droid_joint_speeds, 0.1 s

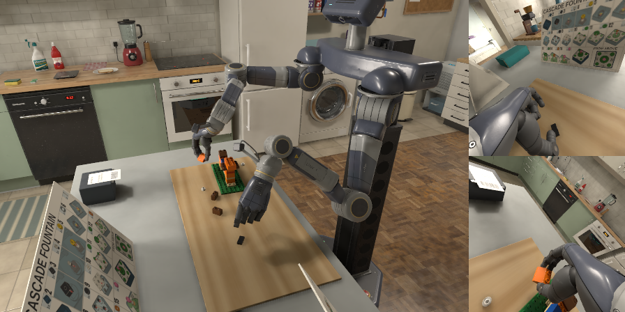R joints 14 92 -99 74 63 -102 122, 567 -132 104, 1 0 -100, 45 -89 0, 26, tips 15 24 124, 25 64 125, 6 65 125, -10 42 57, -22 42 51. L joints 36 35 -43 104 -2 -97 69, 548 269 96, 27 -20 -94, -58 -82 1, 33, tips 16 -14 108, 16 -79 109, 7 -44 74, -10 -40 66, -22 -39 60. Torso joints 566. Base. Camera 767 972 699, -25 -84 -47, -95 30 -3

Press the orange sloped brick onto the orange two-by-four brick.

[0.20, 0.33, 0.08, 0.90, 0.03, 0.33, -0.62, 0.89, 0.000, 0.000, 0.000, 0.000, 0.000, 0.000, 0.000, 0.000, 0.000, 0.000, 0.000, 0.000, 0.000, 0.000, 0.000, -0.01, 0.03, 0.01, 0.00, 0.02, -0.03, 0.00, 0.66, 0.000, 0.000, 0.000, 0.000, 0.000, 0.000, 0.000, 0.000, 0.000, 0.000, 0.000, 0.000, 0.000, 0.000, 0.000, -0.012, 0.000, 0.000, 0.00]
